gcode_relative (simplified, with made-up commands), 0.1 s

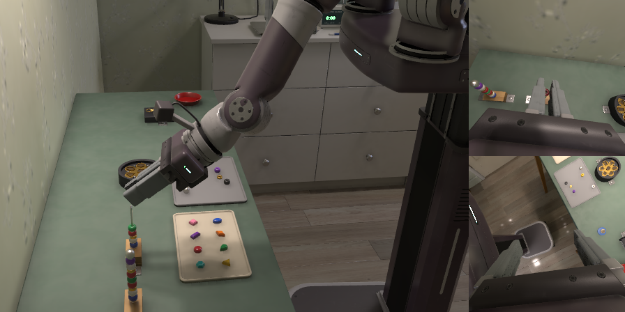R 280 -45 290, 6 43 -90, 98 -21 -4, 94. L 598 425 134, 78 2 -62, 2 -100 0, 13. Base. Camera 504 1166 582, -8 -89 -46, -100 7 3

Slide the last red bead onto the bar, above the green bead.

T2 G91 G1 X2.2 Y-0.5 Z-0.2 A0.0 B0.0 C0.0 S0.3
